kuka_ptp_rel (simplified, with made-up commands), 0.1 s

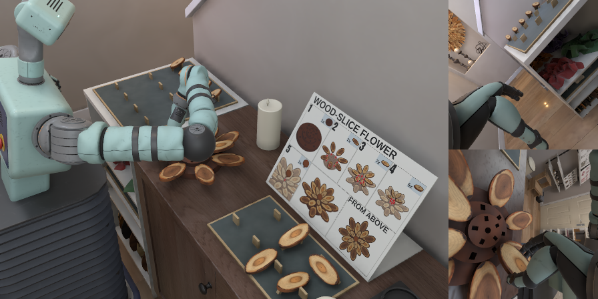R joints 88 56 -65 105 -108 133 -25, 405 -129 902, -13 44 -89, -77 -61 -19, 38, tips 12 11 105, 18 62 105, 3 62 105. L joints -53 31 54 134 101 -68 -4, 179 491 808, 0 0 -100, -100 0 0, 81, tips 13 10 103, 18 -89 104, 3 -90 105. Torso joints 162. Base. Camera -80 -1259 1816, 40 67 -62, 85 -52 -1

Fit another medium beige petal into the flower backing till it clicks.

R: PTP_REL {A1 -0.29, A2 0.09, A3 -0.11, A4 0.08, A5 -0.12, A6 -0.27, A7 -0.03}
R: GRIP(24.1)
